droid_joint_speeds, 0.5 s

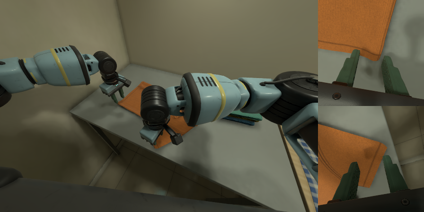R joints 121 8 -95 108 86 -86 37, 394 34 851, 4 -1 -100, -89 46 -4, 38. L joints 127 40 -106 84 93 -78 -74, 599 267 845, 5 3 -100, -89 46 -3, 36. Torso joints 357. Base. Head 6 49. Camera 209 8 1255, 66 7 -75, 10 -99 0

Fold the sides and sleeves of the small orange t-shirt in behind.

[-0.03, -0.06, -0.04, -0.01, -0.02, 0.03, 0.06, 0.65, -0.02, 0.00, -0.01, -0.01, -0.01, 0.02, 0.00, 0.67, 0.006, 0.000, 0.000, 0.000, 0.00, 0.00]
